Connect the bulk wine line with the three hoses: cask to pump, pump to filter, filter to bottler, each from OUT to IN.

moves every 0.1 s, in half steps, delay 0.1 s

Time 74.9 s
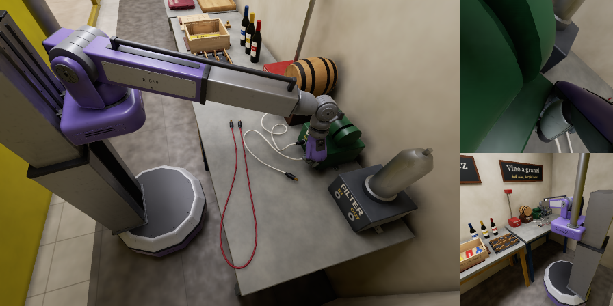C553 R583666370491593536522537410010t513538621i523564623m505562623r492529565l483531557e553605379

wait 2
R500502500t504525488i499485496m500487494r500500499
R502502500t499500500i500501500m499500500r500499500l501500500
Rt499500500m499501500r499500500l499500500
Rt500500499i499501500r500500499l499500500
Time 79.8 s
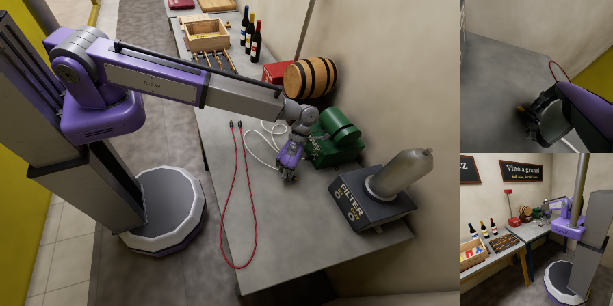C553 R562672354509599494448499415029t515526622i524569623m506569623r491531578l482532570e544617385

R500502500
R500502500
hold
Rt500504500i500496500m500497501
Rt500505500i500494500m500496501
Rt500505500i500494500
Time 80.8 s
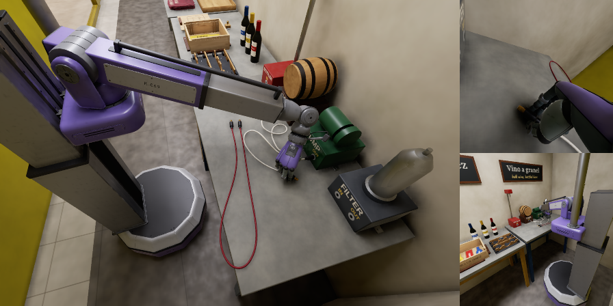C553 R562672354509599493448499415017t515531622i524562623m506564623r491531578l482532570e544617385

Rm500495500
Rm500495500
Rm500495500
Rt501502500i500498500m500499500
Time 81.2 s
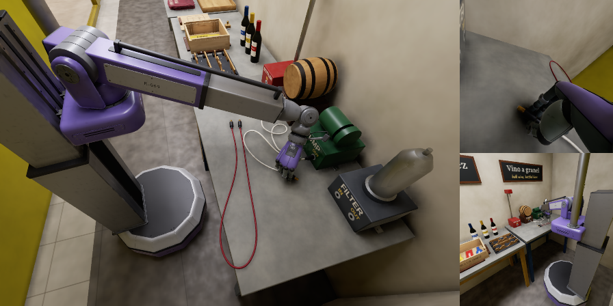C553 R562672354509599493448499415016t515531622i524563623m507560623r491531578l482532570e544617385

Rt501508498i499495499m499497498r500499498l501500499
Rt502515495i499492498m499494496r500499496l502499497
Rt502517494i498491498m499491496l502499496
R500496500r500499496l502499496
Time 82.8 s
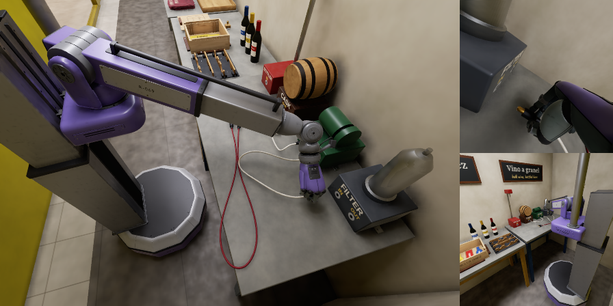C553 R576666328507599492515491401011t515533622i523560622m506558622r492528565l483531557e541613364

hold
hold
hold
hold
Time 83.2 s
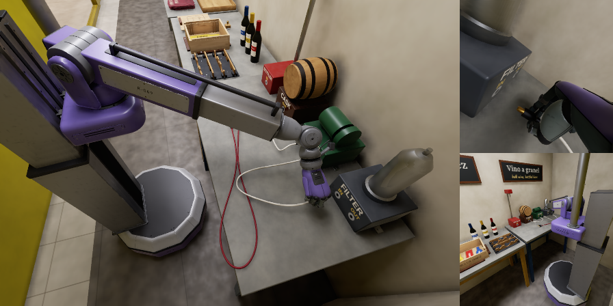C553 R577666325508599491524489404011t514533622i523560622m506558622r492529564l483531556e539614361

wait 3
R510498502500500498500
R524498506502500496500
R542498509502500494500
R550498511502500492500
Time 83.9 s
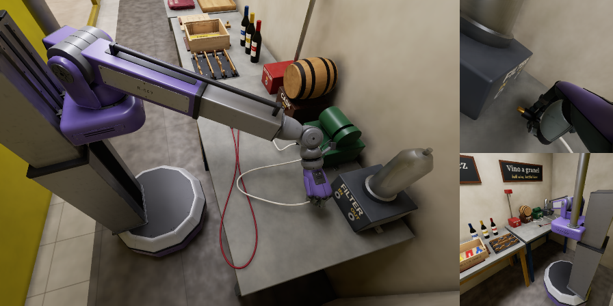C553 R580666326509599491524489403011t514533622i523560622m506558622r492529564l483531556e541614361

R544498509502500494500
R532496508502500496500
R522496508
R516498506
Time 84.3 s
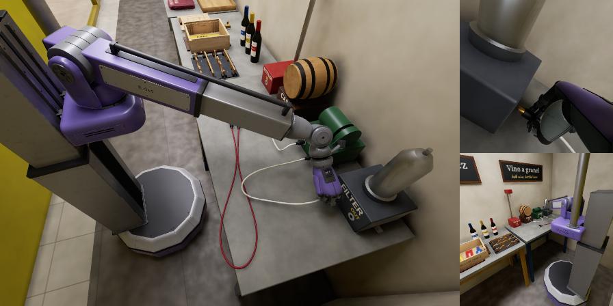C553 R588666327513599493523490403011t514533622i523560622m506558622r492529564l483531556e548614362

R510498504
hold
Rt501513495i500494499m499495498
Rt501515494m499494497
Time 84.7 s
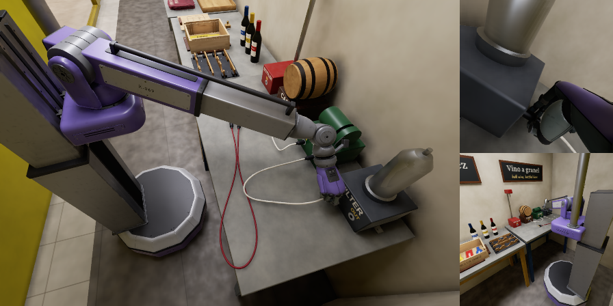C553 R591666328513599493523490403011t514533621i523560622m506558622r492529564l483531556e550614363

Rt502516494i499493498
R502498502t504527487i498487496m499487494r499500500l501500502
R506500506t507540475i496477491m499479488l501500503
R510500508t508544470i495474489m499476486l501500502
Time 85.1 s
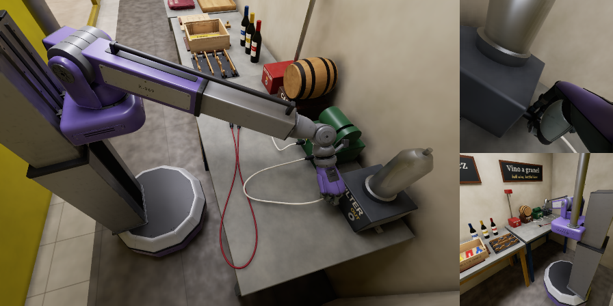C553 R591666328513599493523490403011t514534621i524560622m505558622r492529564l483531556e550614363

R512500508i496473489r500500498l501500501
R514498508504500500500i497472488m499475485
R514498508510500502500
R516498508516498504500t509541472m498473484
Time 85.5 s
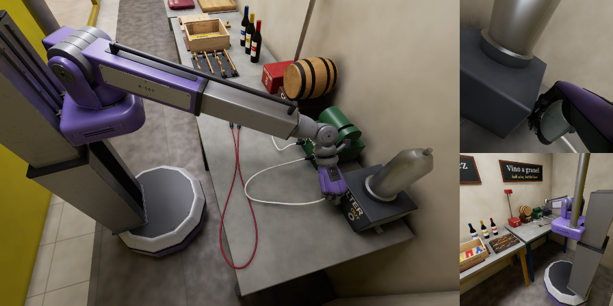C553 R592666329513599493523491403009t513536620i524561623m506559623r492529565l483531557e552614363

R520500510520498504500
R522498512522498504500
R520498512522498506500t509542471m498474484l501500500
R518498512522498506500
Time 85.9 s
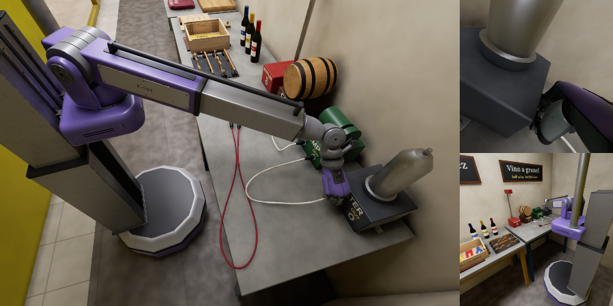C553 R594666329510599505522503403009t513536620i523561623m506559623r492529565l483531557e555611359

R518498512520498504500
R514498508516498502500
R506498502510496500500
R500500498
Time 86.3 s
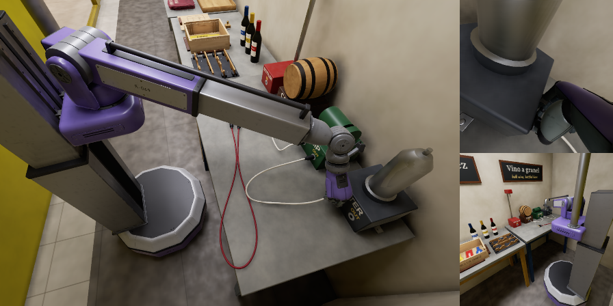C553 R594666329506598517522515404009t513536620i523561623m506559623r492529564l483531556e558609353

R498500498
R498498498
R498498500
hold
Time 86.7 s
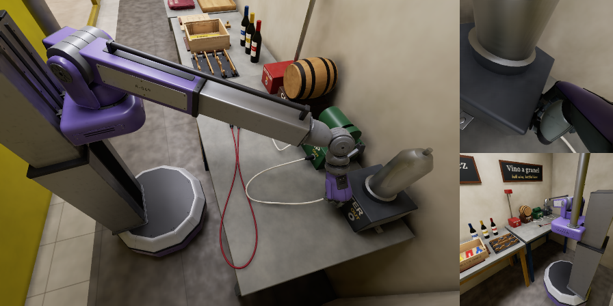C553 R594666329506598519523517404009t514535620i524561623m506558623r492529564l483531556e557608352

hold
R500498500502500500500t503525488i498486495m499487493r500500499l500500501
R502498500t499500500i500501500m500501500r500500501l500500501
Rt500499500r499500500l501500500
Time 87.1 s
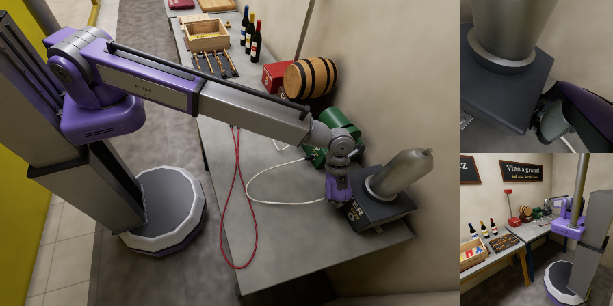C553 R594666329506598519523518404010t514535621i524561622m507558623r492529564l483531557e557608352

Rm500501500r500500499l501500500
Rt500501499i500501500m500501500r500500499
Rt500500499
Rt501497499i500505500m500505499r500500501l500500501
R498496500t501493500i500508500m500510499r499501505l499500505
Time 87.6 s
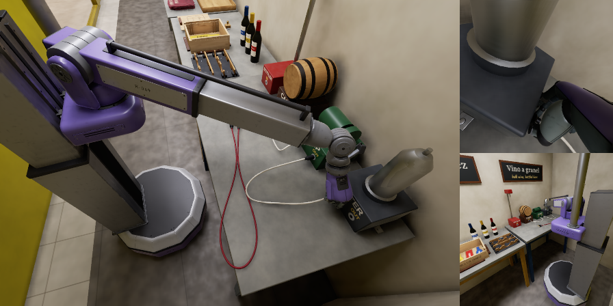C553 R594666329506598520523518404016t514531621i524563623m506561623r492529565l483531556e557608351

R488486498t501493501r499501506l500499507
R476472494t500496501i500503500m500505500l500501507
R454458489t500499501i500499500r500500506l500501504
R434450489m500499500r500500505l500501503
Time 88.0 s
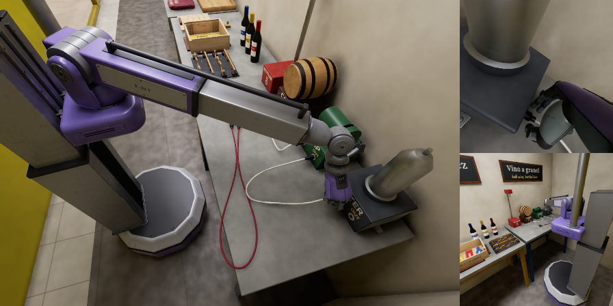C553 R591662328506598520523518404030t515525621i524570623m507570622r492530571l482531563e555606351

R428450509498494500500i500499500r500501504l500501502
R435456539498490500500t500501500r500502504l500501506
R443464573498484500500
R449468595498480500500
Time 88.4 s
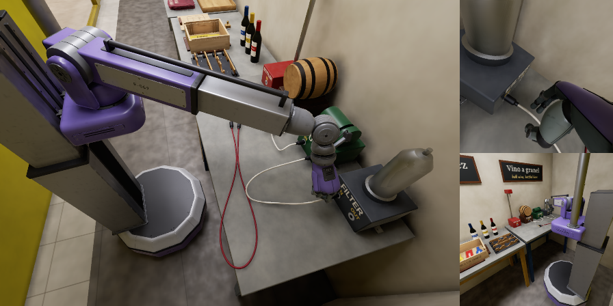C553 R578654332505598519527517405028t515526622i524569623m506569622r492531577l482532568e542598353

R452468609498478500500
R454468611498478500500
R454468611498478498500
R452468611498478498500
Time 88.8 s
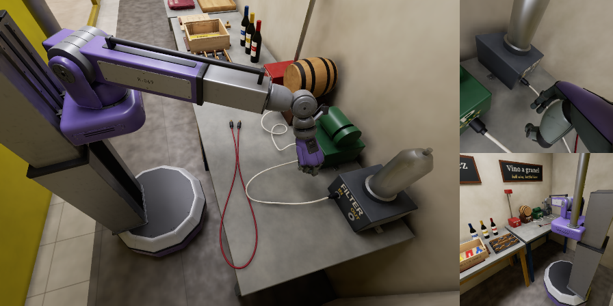C553 R569648353503598517541515410028t515526622i524569623m506569622r492531578l482532570e529593370

R454470611498478500500
R456472611498478500500
R458474613498476498500
R458478613498476498500
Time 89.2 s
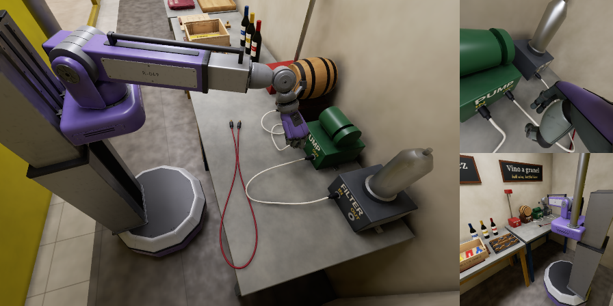C553 R560642375502599515554512417028t515526622i524569623m506569622r492531578l482532570e517588387

R460482615498476498500
R462488617500474498500
R464490619500472498500
R466494617498472498500
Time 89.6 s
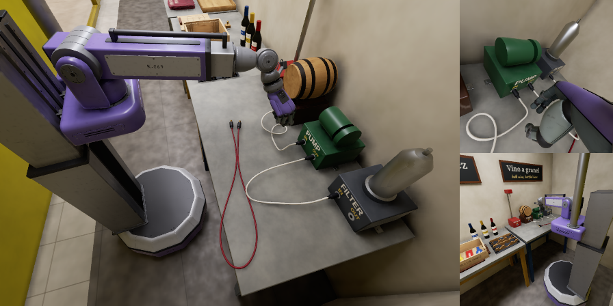C553 R552639398501599514568509427028t515526622i524569623m506569622r492531578l482532570e506586404

R466498619498474498500
R466502619500474498500
R466508617500474498500
R464512615500472498500
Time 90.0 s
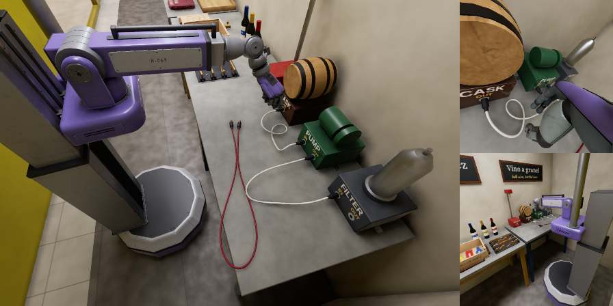C553 R545639421500599512580507441028t515526622i524569623m506569622r492531578l482532570e497586420

R462518615500474498500
R460522615500476498500
R460528611500476498500
R458532609500476498500
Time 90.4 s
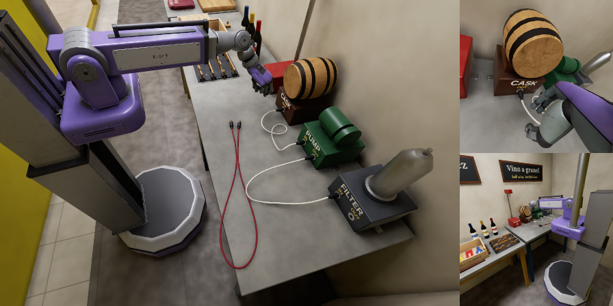C553 R537643444500599510589504455028t515526622i524569623m506569622r492531578l482532570e489589435

R456536609500478498500
R456536607502478498500
R456538605502478498500
R454538605502478498500
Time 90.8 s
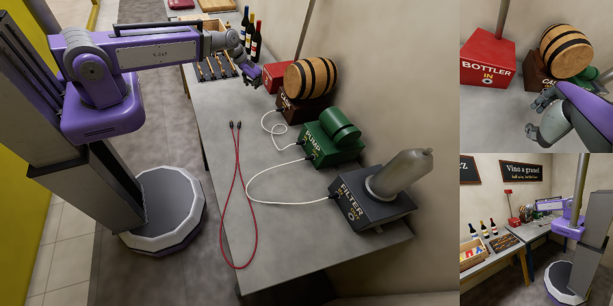C553 R529650465500600509595502470028t515526622i524569623m506569622r492531578l482532570e481595450

R457538601500480498500
R459534595500482498500
R469526572502486498500
R479516548502490498500
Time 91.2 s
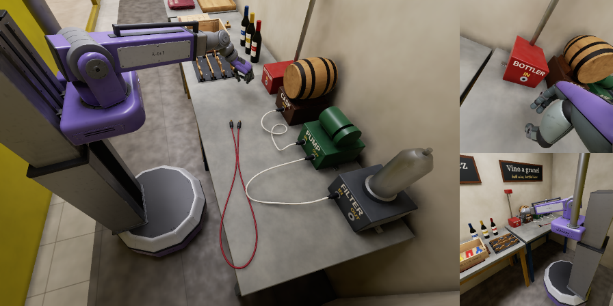C553 R520657485501600509598500482028t515526622i524569623m506569622r492531578l482532570e474602463

R490508522
hold
hold
hold
hold
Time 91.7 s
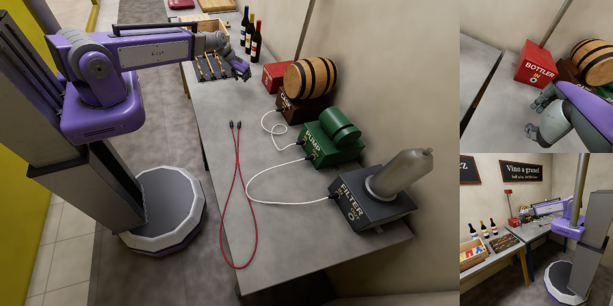C553 R518659490502600509599500485028t515526622i524569623m506569622r492531578l482532570e472604468

hold
R502498496
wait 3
B499498500
B496491500
